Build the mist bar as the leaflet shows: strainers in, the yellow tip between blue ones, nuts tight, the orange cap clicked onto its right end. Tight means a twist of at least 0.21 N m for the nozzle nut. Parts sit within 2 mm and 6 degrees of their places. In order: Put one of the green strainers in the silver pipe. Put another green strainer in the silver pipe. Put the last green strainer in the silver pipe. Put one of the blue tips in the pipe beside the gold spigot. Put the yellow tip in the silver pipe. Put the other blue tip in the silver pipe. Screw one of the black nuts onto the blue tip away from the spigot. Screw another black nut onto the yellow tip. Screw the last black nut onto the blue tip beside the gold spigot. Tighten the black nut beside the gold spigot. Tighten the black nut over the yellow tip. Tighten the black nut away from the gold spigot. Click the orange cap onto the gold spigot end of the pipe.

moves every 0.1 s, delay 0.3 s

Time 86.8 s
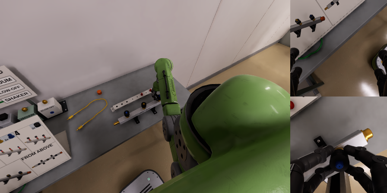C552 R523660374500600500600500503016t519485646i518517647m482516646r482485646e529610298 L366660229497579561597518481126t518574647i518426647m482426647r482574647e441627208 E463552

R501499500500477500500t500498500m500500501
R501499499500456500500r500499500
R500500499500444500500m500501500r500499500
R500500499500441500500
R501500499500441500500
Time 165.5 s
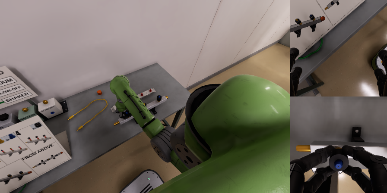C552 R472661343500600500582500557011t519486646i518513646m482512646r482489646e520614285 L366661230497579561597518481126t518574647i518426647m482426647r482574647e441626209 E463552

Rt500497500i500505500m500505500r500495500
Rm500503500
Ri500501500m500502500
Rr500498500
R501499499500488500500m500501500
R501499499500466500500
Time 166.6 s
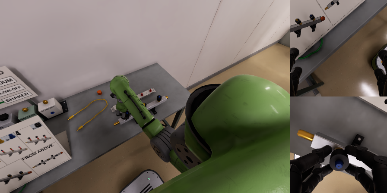C552 R472660343500600500553500585020t519482646i518518646m482518646r482482646e520616285 L366661230497579561597518481126t518574647i518426647m482426647r482574647e441626209 E463552

R502500499500441500500
R502499500500441500500e500500500
R501500500500441500500e500498500 Le499504500
R501499500500441500500
R501500499500441500500e500501500
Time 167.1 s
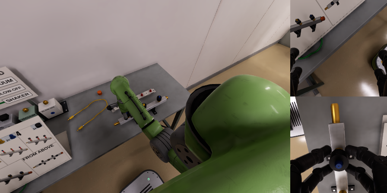C552 R472661342500600500453500589021t519481646i518518646m482518646r482482646e520620285 L366661230497579561597518481126t518574647i518426647m482426647r482574647e441627209 E463552

R501499500500442500500e500499500
R501500500500441500500
R501500499500441500500e500499500 Le500501500
R501499499500441500500
R501499499500441499500e500498500 Le500501500
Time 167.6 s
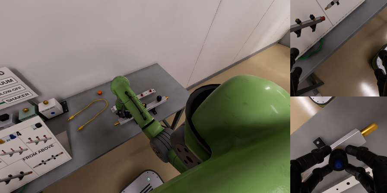C552 R472661343500600500400500494022t519481646i518519646m482518646r482482646e520620285 L366662230497579561597518481126t518574647i518426647m482426647r482574647e441628209 E463552

R501499500500441500500e500498500 Le500502500
R501500500500441500500
R501500500500441500500
R501499499501441500500
R502499499501442500500
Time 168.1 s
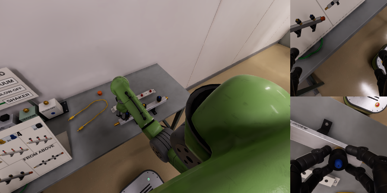C552 R472662343500600500455500411022t519481646i518519646m482518646r482482646e520620286 L366663230497579561596518481126t518574647i518426647m482426647r482574647e441629209 E463552

R502500499500442500500
R501500500500441500500
R501499500500441500500
R501499500500441500500
R501500499500454500500
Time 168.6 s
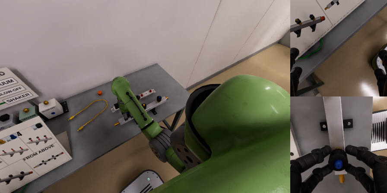C552 R472662343500600500554500416022t519481646i518519646m482518646r482482646e519625286 L366662230497579561597518481126t518574647i518426647m482426647r482574647e441629209 E463552

R501500499500476500500
R501500499500493500500
hold
hold
R501499500t500504500i500496500m500496500r500504500
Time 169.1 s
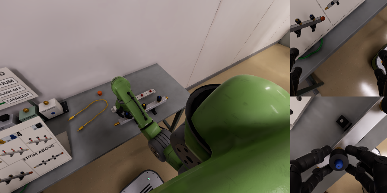C552 R472662342500600500597500474022t519481646i518519646m482518646r482482646e518628287 L366663230497579561597518481126t518574647i518426647m482426647r482574647e441629209 E463552

hold
Rt500504500i500496500m500496500
Ri500497499m500497499r500503499
Rt500509497i500487495m500486495r500513495
Rt500515494i500478490m500478490r500521490
R501499499500512500500i500480491m500480491e502494498 Le500501500
R501499499500534500500t499510495i500484493m500485493r500516493
